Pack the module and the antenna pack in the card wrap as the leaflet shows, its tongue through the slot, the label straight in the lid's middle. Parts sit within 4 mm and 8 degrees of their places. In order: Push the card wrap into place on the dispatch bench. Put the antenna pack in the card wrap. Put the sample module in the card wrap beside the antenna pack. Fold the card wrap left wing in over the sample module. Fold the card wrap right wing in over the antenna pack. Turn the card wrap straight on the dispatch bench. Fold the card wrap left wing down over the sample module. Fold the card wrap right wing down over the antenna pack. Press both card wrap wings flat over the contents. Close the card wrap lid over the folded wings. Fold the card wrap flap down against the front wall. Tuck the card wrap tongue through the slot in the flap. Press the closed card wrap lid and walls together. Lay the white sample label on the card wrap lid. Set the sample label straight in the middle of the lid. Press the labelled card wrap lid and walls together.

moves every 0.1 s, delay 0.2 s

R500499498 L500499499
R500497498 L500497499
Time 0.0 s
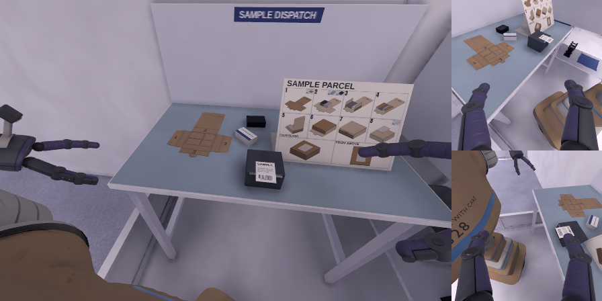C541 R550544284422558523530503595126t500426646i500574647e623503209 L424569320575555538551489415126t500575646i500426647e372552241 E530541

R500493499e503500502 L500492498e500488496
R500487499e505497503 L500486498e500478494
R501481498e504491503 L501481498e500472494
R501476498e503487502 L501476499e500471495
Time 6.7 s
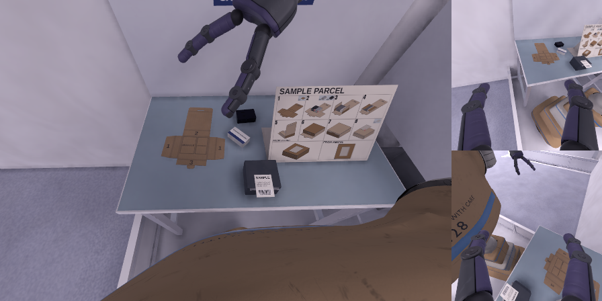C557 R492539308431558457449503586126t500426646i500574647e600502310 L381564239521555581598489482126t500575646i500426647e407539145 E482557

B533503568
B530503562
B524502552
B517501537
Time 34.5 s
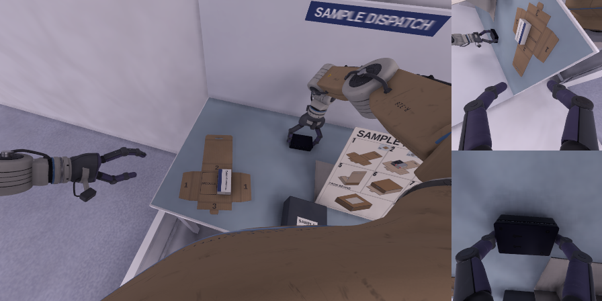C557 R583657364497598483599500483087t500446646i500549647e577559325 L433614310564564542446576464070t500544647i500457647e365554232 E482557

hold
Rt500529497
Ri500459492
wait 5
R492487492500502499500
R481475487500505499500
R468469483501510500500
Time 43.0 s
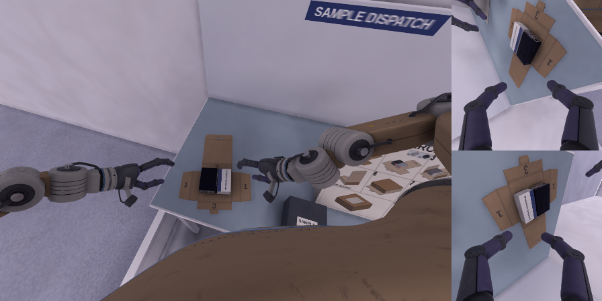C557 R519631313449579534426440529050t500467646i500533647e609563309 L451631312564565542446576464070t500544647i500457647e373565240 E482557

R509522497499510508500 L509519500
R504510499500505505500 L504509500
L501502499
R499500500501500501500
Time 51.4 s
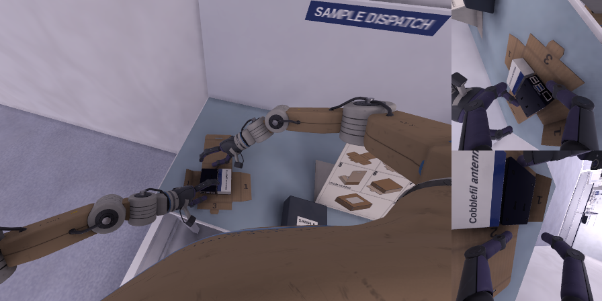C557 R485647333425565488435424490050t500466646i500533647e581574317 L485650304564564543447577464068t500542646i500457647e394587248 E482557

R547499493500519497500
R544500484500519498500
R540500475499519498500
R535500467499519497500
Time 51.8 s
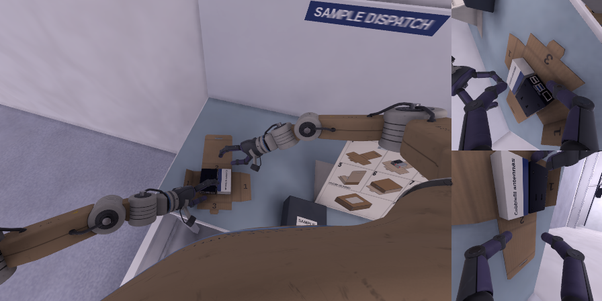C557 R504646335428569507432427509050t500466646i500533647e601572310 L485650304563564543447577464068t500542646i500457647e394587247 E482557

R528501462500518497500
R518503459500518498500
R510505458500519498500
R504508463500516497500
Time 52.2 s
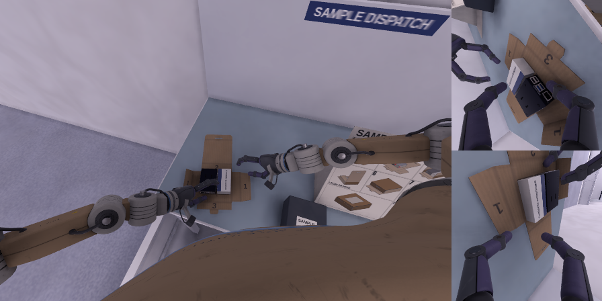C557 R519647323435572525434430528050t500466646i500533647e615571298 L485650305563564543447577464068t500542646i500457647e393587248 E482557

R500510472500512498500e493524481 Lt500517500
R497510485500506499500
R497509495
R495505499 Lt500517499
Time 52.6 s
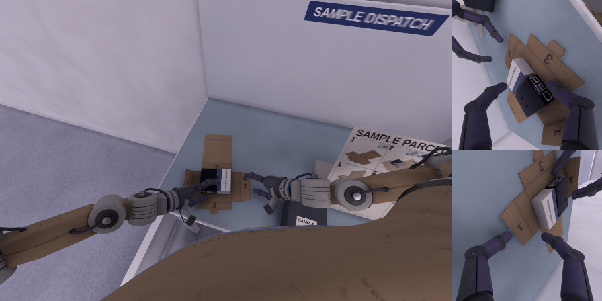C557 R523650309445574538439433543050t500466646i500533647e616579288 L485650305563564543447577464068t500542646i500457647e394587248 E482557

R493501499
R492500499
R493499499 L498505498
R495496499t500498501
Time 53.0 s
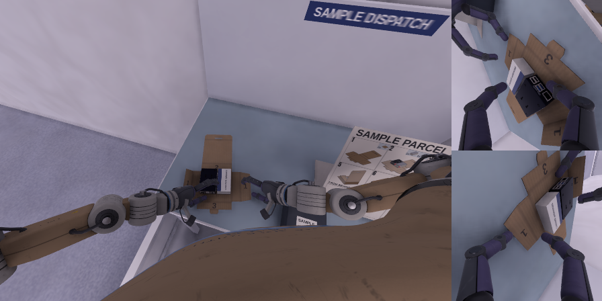C557 R521653308446574539440433544049t500468646i500533647e614582287 L485650305563564543447577464068t500542645i500457647e394587248 E482557

R495493499t500498501
R494489499 Lt500516500
R492486498
R488485498t500503500
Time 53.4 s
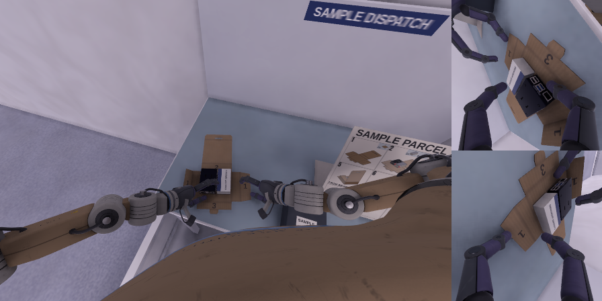C557 R520652308446575539439434543052t500464647i500533647e613583287 L485650305563565543447576464068t500542645i500457647e393587248 E482557

R484486498t500505499
R479488498t500507499
R475492498t500508499
R474498499t500507500 Lt500516501
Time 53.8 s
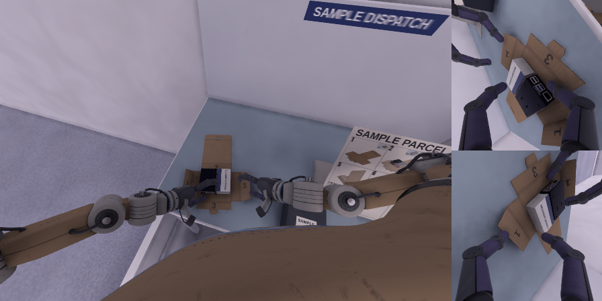C557 R517647308447575539438434543056t500461647i500533647e612583289 L484650305563565543446576464068t500542645i500457647e393587248 E482557

R479503501
R486502500t500499501
R495501500 L499504498
R507499503t500499500 L497501494
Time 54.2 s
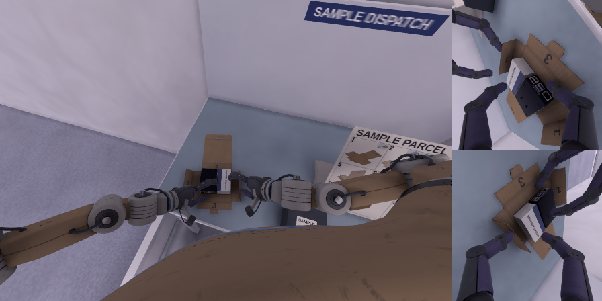C557 R509645308446575539439434544047t500469646i500533647e606588290 L485650305563564543447577464067t500541646i500457647e394587248 E482557

R518499506t500499500 L492498488
R523501509t500498500 L478494478t500515499
R523503510 L463491473
R515503507 L460491484t500508499
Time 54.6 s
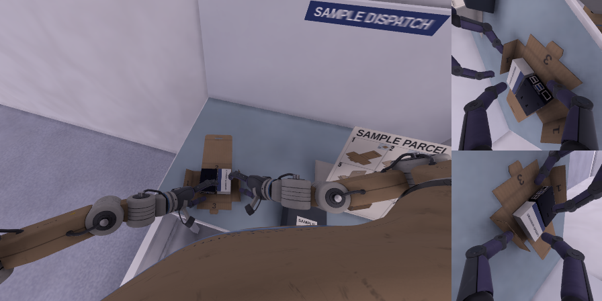C557 R511646310446574539440433544048t500468646i500533647e608586290 L484649303563564543447577464071t500545647i500457647e392586246 E482557

R508501504 L464492501t500498500
R505501502 L466494511t500489500
R504500502 L470495514t500489500e487483501
R502500500 L481496521t500492500
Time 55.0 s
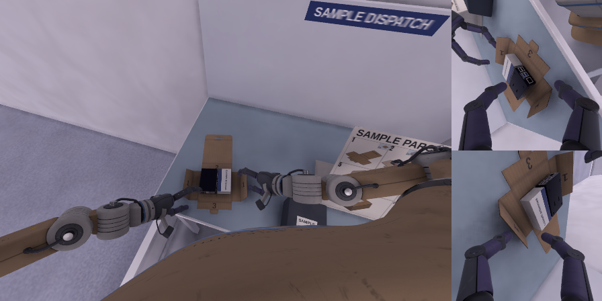C557 R518647313446574539440433543050t500467646i500533647e614580291 L469646298563564543447577464082t500555646i500457647e381581238 E482557

L493499528
L500500531
L502500529
L501499520
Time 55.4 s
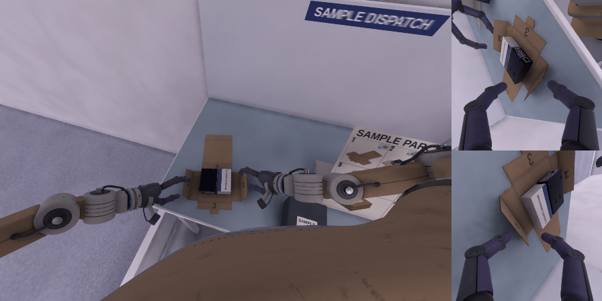C557 R519648314446574539440433543050t500467646i500533647e614580291 L461645306563564543447577464070t500544646i500457647e379576241 E482557

L500499508
hold
hold
hold
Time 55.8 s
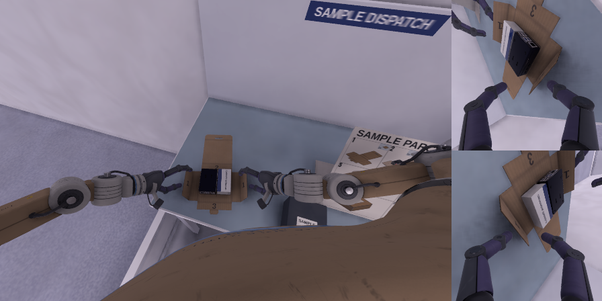C557 R519648314446574539440433544050t500467646i500533647e614580290 L461645315563564543447577464070t500543646i500457647e383576246 E482557

hold
R493498504 L508498504
R486497509 L515498508501501500500
R483496510501499501500 L518496507504506500500
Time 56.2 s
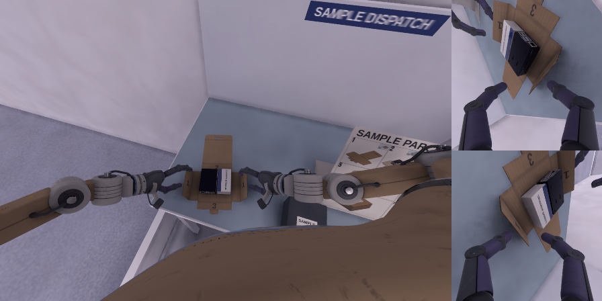C557 R519648314446574539440433544050t500467646i500533647e614580291 L461645315563564543447576464070t500543646i500457647e383576247 E482557

R483495506501497502500e489502511 L518495502508511500500
R483495502501496503500e490502510 L519495496510514500500
R483497499501496503500e490504506 L517497494510514500500
R487503498502496503500e492506501 L512503494510514500500
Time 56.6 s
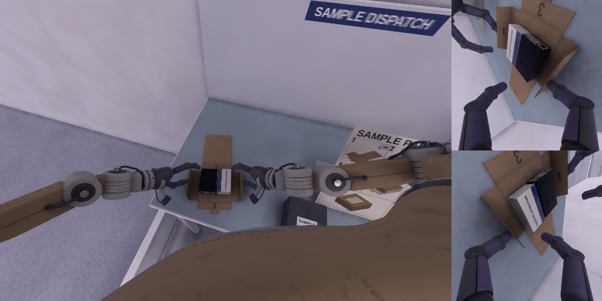C557 R512646318443573538440432541050t500466646i500533647e610581294 L469644317568561540443579475070t500544646i500457647e387577251 E482557

R492507498502497503500 L508508493510515500500
R493507498502497503500 L507507493510515500500
R492502499501496503500 L509503493510514500500
R492499499501496503500t500501500 L508500494510514500500t500499500
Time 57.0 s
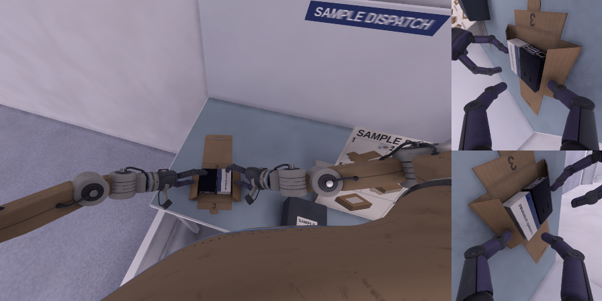C557 R507648317439570537441428537051t500466646i500533647e607583295 L474646315575557534440580500070t500544646i500457647e389578253 E482557

R493497498502496503500 L506498494510514500500
R496497495502496503500 L503498496510514500500
R499497493502496503500 L501499498510514500500
R500498490501497503500 L500500502510514500500
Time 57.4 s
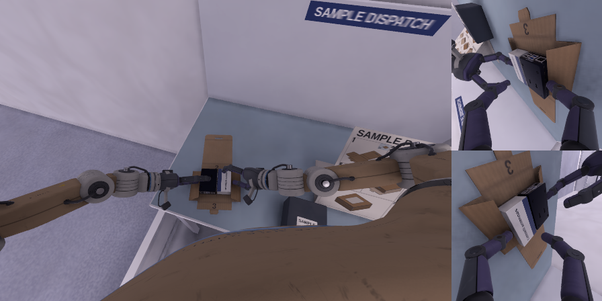C557 R504648317434566535442425532049t500467646i500533647e606584295 L477646313581553526442578523069t500543646i500457647e392578256 E482557

R500499488501497503500t500499500 L500501505510515500500t500501500
R499499486502496503500 L501501507510515500500
R498499486502496503500 L502501507509514500500
R497499485502496503500 L503501507509514500500t500502500
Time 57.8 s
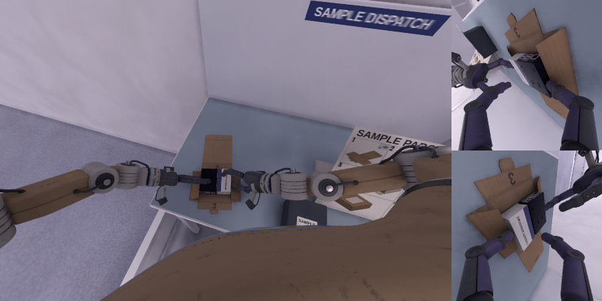C557 R504648313429563532443422527049t500468646i500533647e607584293 L477646314585550515449573546068t500542646i500457647e396576261 E482557

R496499486501497502500 L504501506510514501500
R495499486501496503500t500498501 L504501506511514501500
R495499489502496503500 L503501504510514500500
R497499491502496503500 L502501502509514500500
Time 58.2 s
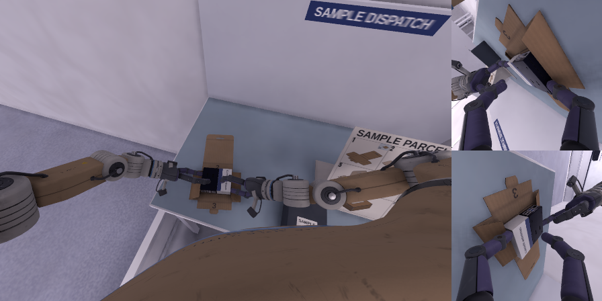C557 R502647307426560530445420523049t500468646i500533647e608585291 L479647317587549504460565565070t500543646i500457647e404574268 E482557

R498499494501497502500 L501501500508512500500t500501501
R498499496t500497500 L500500499506508500500
R498499498500499501500 L500500498503504500500
hold
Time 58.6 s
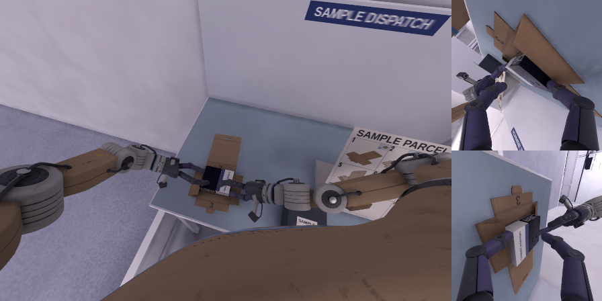C557 R501647304422557527446418518049t500467646i500533647e608586289 L479648318587549495474556579070t500543646i500457647e415574272 E482557

R499500499
hold
hold
R502494498 L498492499498498500500t500502500
R504487498 L496486500496495500500
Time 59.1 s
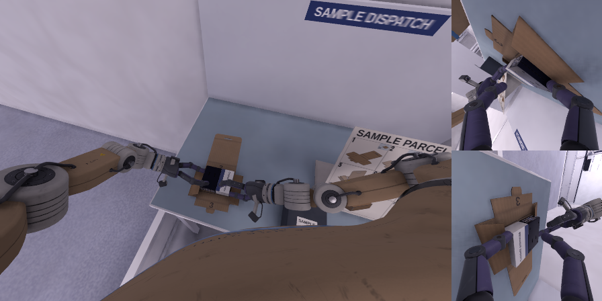C557 R501647304422556527447417518050t500467646i500533647e608586290 L479649318587549494475554580069t500543646i500457647e417574273 E482557

R506484500500501499500 L494481500493491501500
R507484501499502497500 L494480498489487501500
R507487503498502496500 L496481491488485500500t500500499
R507490505498502495500t500501500 L499485482488485500500t500499500e464496483
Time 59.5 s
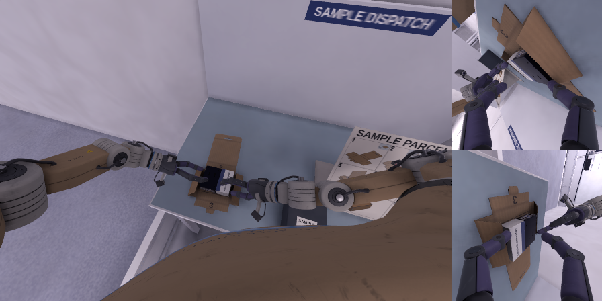C557 R503643304423557527446418519052t500465646i500533647e610584290 L477643319587550498467560573071t500545646i500457647e410570272 E482557

R508494508498502494500 L501490476488485500500t500499500
R507497509498503494500t500502500 L503494473488485500500
R505499508498503493500t500501500 L505497471487485500500
R503499506498503493500 L505499472488485501500
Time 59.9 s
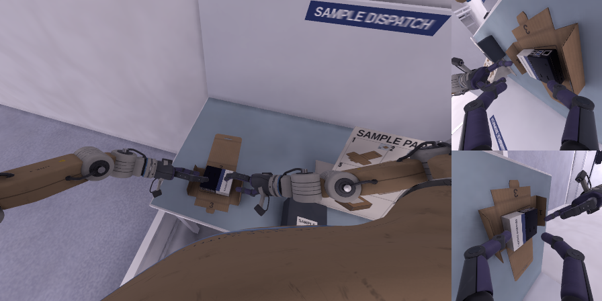C557 R507640307428564528441423523051t500465646i500533647e613580292 L477638312586551509452571552070t500544646i500457647e395568265 E482557

R502499504 L506502475488485501500
L506505479488485500500
L506509486488485500500
L506512493488485501500
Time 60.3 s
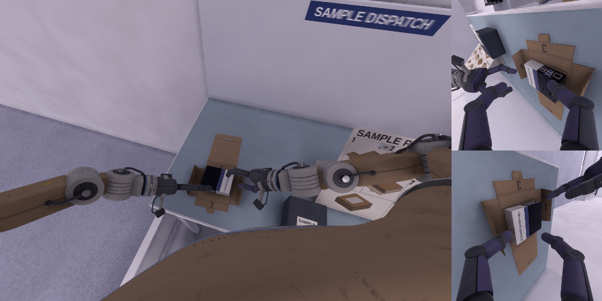C557 R509640310434569529436428527050t500466646i500533647e612578296 L480639302582555518443577527070t500544646i500457647e387572256 E482557

L506514500488485501500
L507515504488485501500
L507514508488484501500
L506512509489485501500
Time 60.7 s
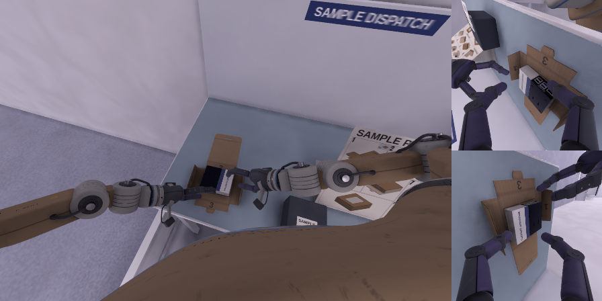C557 R508640310434569528436428527050t500466646i500533647e612578296 L482645300577559525439579500070t500544646i500457647e388577252 E482557

L504510507491488500500
L503507505494492500500
L501505502497496501500
L501503500
